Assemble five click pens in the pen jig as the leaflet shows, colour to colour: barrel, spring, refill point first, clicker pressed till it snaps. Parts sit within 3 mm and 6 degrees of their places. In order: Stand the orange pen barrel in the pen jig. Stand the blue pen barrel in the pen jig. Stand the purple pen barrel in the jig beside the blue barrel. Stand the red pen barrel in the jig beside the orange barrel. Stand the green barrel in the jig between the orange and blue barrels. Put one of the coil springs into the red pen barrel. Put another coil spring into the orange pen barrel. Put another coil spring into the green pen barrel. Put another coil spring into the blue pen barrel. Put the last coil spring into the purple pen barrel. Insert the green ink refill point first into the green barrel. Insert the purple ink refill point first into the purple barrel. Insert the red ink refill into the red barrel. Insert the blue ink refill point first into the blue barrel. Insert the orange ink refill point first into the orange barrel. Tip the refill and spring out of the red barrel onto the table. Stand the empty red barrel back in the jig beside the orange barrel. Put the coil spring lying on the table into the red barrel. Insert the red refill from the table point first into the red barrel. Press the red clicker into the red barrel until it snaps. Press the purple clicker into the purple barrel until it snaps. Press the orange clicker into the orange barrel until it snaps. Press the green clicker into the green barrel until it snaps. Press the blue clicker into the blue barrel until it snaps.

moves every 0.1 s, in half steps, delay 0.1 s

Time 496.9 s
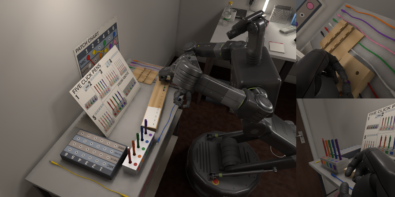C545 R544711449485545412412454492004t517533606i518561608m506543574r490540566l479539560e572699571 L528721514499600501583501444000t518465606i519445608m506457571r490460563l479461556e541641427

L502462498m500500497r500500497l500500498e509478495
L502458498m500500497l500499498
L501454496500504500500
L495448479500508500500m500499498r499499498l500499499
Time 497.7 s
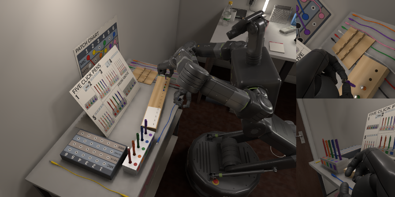C545 R544711449485545412412454492004t517533606i518561608m506543574r490540566l479539560e572699571 L525703504500600501578501437000t518465606i519445608m506456565r490459558l478459553e543632415

L469468385500518500500e515506373
L469468387500518500500e521516378
L467468386500518500500e527524379
L467470386500518500500e531530389
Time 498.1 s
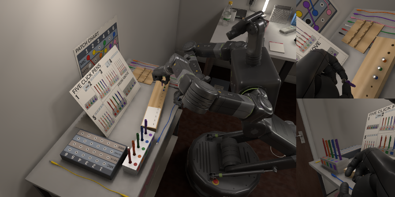C545 R544711449485545412412454492004t517533606i518561608m506543574r490540566l479539560e572700571 L519698484500600501571501429000t517465606i519445608m506456564r490458557l478459552e546633389

L467468386498518500500e536530398
L469468387498518500500e539534406
L469468389498518500500e540536417
L469470389500518500500e538540429
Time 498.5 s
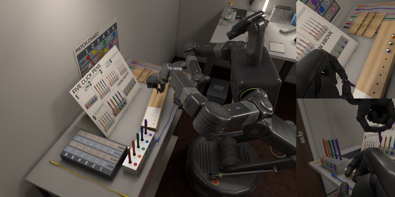C545 R544710448485545412412454492004t517533606i518561608m506543574r490540566l479539560e572699571 L512692462499600501561501421000t517465606i519445608m506456564r490458557l478459552e553639368

L467468388500518500500e539536437
L469468389498518500500e535532448
L467464388498518500500e530530458
L469468391498518500500e527522467
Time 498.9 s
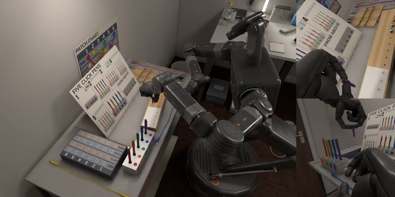C545 R544711448485545412412454492004t517533606i518561608m506543574r490540566l479539560e572700571 L505686439500600501552501414000t517465606i519445608m506456564r490458557l478459552e561646354

L470470393500518500500
L475478406500516500500
L478490422498514500500
L486508454
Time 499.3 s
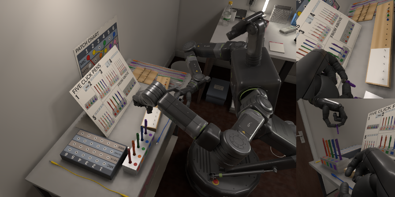C545 R544711448485545412412454492004t517533606i518561608m506543574r490540566l479539560e572700571 L498681416500600502540502408000t517465606i519445608m506456564r490458557l478459552e566651348

L495518479
L501514496
L502506500
L502500502
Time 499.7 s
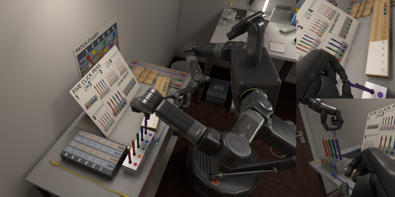C545 R544711448485545412412454492004t517533606i518561608m506543574r490540566l479539560e572700571 L497683412500600501538501407000t517465606i519445608m506456564r490458557l478459552e566653347

hold
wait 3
L503496505
L503496506
hold
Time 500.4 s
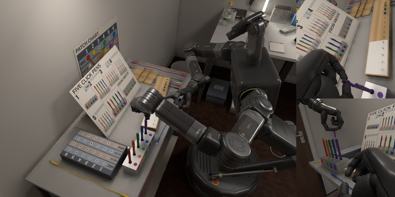C545 R544711448485545412412454492004t517533606i518561608m506543574r490540566l479539560e572700571 L497684412500600501538500407000t517465606i519445608m506456564r490458557l478459552e566653347

hold
hold
L504498501503502505500
L504498501505500507500
L506498499505500509500
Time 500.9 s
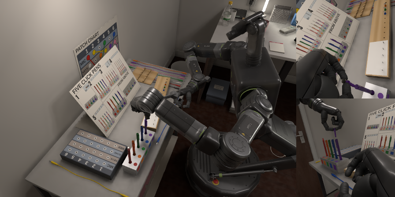C545 R544711448485545412412454492004t517533606i518561608m506543574r490540566l479539560e572700571 L497684412499600501538501407000t517465606i519445608m506456564r490458557l478459552e566653347

L504500501505500507500
L504506501
L502512502
L502518502
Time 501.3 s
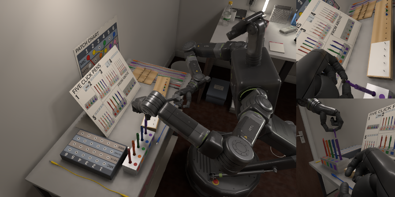C545 R544711448485545412412454492004t517533606i518561608m506543574r490540566l479539560e572700571 L497684412495600505537506407000t517465606i519445608m506456564r490458557l478459552e568655345

L502522502e503504496
L502528500e505506495
L502528500e505504495
L504528501
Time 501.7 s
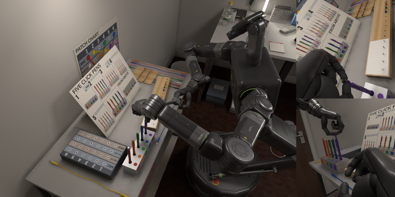C545 R544710448485545412412454492004t517533606i518561608m506543574r490540566l479539560e572699571 L497689412495600505537506407000t517465606i519445608m506456564r490458557l478459552e569656344

L502520502
L502520502
L502524500
L502524500
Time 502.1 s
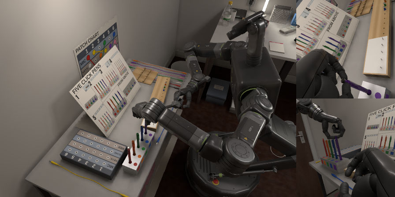C545 R544710448485545412412454492004t517533606i518561608m506543574r490540566l479539560e572699571 L497693412495600505537507408000t517465606i519445607m506456564r490458557l478459552e569657344

hold
hold
L504518499
L504506499
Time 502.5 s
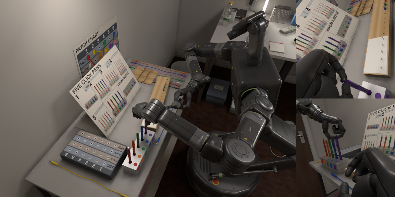C545 R544711448485545412412454492004t517533606i518561608m506543574r490540566l479539560e572700571 L497693412494600505538507408000t517465605i519444607m506456564r490458557l478459552e569657344

L502492498
L502478502495500493500
L502466502491500491500
L503468505493500493500
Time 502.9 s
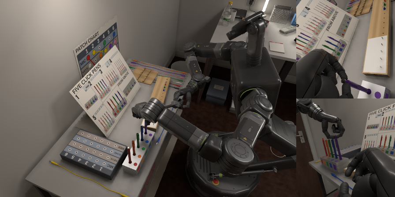C545 R544711448485545412412454492004t517533606i518561608m506543574r490540566l479539560e572700571 L497692412497600504538505407000t517465606i519445608m506456564r490458557l478459552e568657345

L504484503496500497500
hold
L502498500
hold
